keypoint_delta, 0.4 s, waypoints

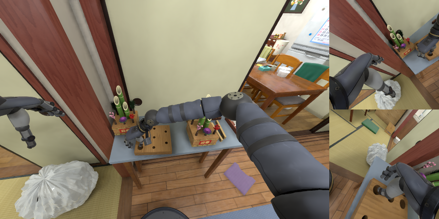R -150 544 313, 0 100 0, -100 0 -4, 30, tips 15 24 124, 24 68 126, 6 70 125, -10 40 66, -21 39 60. L -360 271 216, 0 100 0, 5 0 -100, 96, tips 15 12 123, 21 -106 124, 4 -106 125, -13 -107 122, -28 -104 102. Camera 602, 1 67 74, 100 -1 0

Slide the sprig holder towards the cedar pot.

R500510500490500500511500501t500504500i500496500m500496500r500500501l500501500 L500500500
